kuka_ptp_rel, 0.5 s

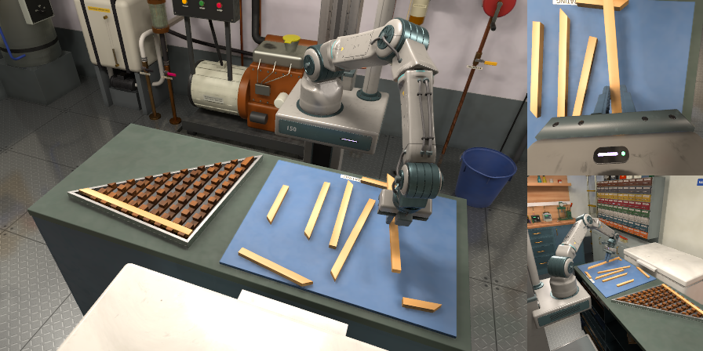R joints -46 57 -26 72 29 81 6, 515 311 77, -40 -7 -91, -15 99 -1, 18. Torso joints 513. Base. Camera 1286 242 791, -73 -27 -63, -35 94 0

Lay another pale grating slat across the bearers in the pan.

PTP_REL {A1 5.29, A2 -2.89, A3 -2.74, A4 7.53, A5 -8.69, A6 -4.80, A7 -19.38}
GRIP(0.0)
